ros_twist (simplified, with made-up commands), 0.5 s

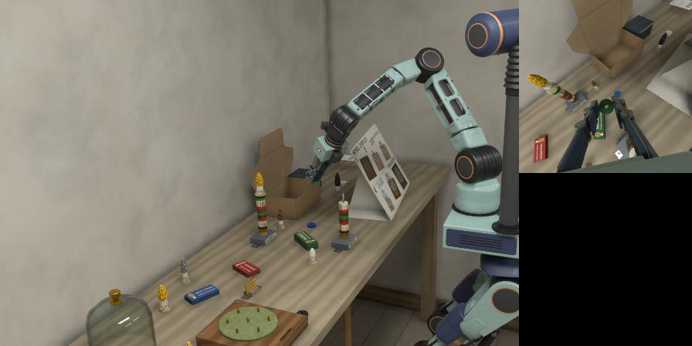R 544 90 230, 52 -29 -80, -50 -87 0, 30. Base. Camera -242 1863 891, 47 -83 -31, -88 -47 -7

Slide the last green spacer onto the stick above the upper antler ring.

twist: {linear: {x: -0.161, y: 0.009, z: 0.005}, angular: {x: 0.00, y: 0.01, z: -0.16}}
gripper: {position: 0.019}
cmd_vel: {linear: {x: 0.000, y: 0.000}, angular: {z: 0.000}}
